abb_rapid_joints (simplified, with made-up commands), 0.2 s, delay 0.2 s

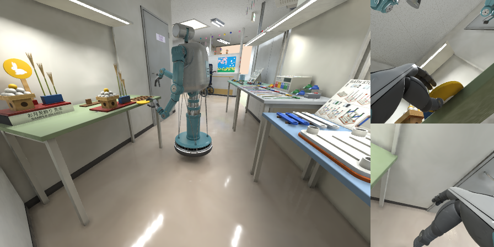R joints 36 9 -6 91 -4 -85 35, 603 -276 847, 5 10 -99, 88 -48 0, 96, tips 15 -9 124, 21 103 125, 4 103 125. L joints 1 14 -16 43 20 94 1, 389 293 745, 100 -4 0, 0 0 -100, 34, tips 16 -22 124, 21 -71 125, 4 -71 125. Torso joints 284. Base. Camera -399 1426 1036, 31 -88 -37, -95 -33 -1
T_ROB_R: MoveAbsJ [36.3,8.9,-6.1,91.4,-4.1,-84.5,34.5], v10, fine, tool0;
T_ROB_R: g_MoveTo 96.0;
T_ROB_R: Set_thumb [15.0,-9.3,123.9];
T_ROB_R: Set_index [21.0,102.9,125.2];
T_ROB_R: Set_middle [4.1,103.3,125.0];
T_ROB_L: MoveAbsJ [1.4,14.2,-16.4,42.5,19.7,93.6,1.0], v10, fine, tool0;
T_ROB_L: g_MoveTo 33.9;
T_ROB_L: Set_thumb [15.5,-22.2,124.2];
T_ROB_L: Set_index [21.1,-70.6,125.4];
T_ROB_L: Set_middle [4.1,-71.5,125.1];
Set_torso [284.1];
Set_base [0.0,0.0,0.0];

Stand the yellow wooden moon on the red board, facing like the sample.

T_ROB_R: Set_thumb [15.2,-9.1,124.3];
T_ROB_R: Set_index [20.9,102.8,124.7];
T_ROB_R: Set_middle [4.1,103.9,125.4];
T_ROB_L: MoveAbsJ [8.0,12.9,-16.8,35.8,19.2,93.3,2.2], v150, fine, tool0;
T_ROB_L: g_MoveTo 33.7;
T_ROB_L: Set_thumb [15.5,-23.0,124.2];
T_ROB_L: Set_index [21.1,-71.7,125.5];
T_ROB_L: Set_middle [4.1,-71.2,125.1];
Set_base [0.2,0.2,0.0];
